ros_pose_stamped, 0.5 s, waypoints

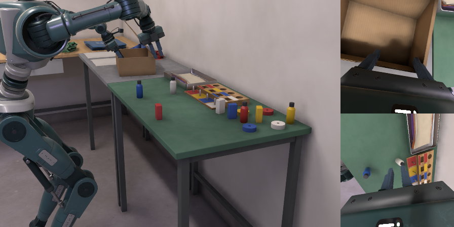R 570 -46 967, 34 -1 -94, 94 -6 34, 20. L 546 409 870, 49 -12 -86, -25 -97 -1, 90. Base. Camera -138 -1636 1305, 41 85 -34, 90 -44 -1
right_pose: {position: {x: 0.5699, y: -0.0458, z: 0.9672}, orientation: {x: 0.717, y: 0.675, z: 0.122, w: 0.122}}
right_gripper: {position: 0.0203}
left_pose: {position: {x: 0.5458, y: 0.4088, z: 0.8697}, orientation: {x: 0.956, y: -0.124, z: 0.262, w: 0.031}}
left_gripper: {position: 0.0900}
base: {forward: 0.0000, left: 0.0000, turn_left: 0.000}

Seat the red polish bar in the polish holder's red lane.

right_pose: {position: {x: 0.5697, y: -0.0458, z: 0.9664}, orientation: {x: 0.717, y: 0.675, z: 0.122, w: 0.122}}
left_pose: {position: {x: 0.5204, y: 0.3909, z: 0.8690}, orientation: {x: 0.962, y: -0.082, z: 0.261, w: 0.018}}
left_gripper: {position: 0.0901}
base: {forward: 0.0002, left: 0.0000, turn_left: 0.000}
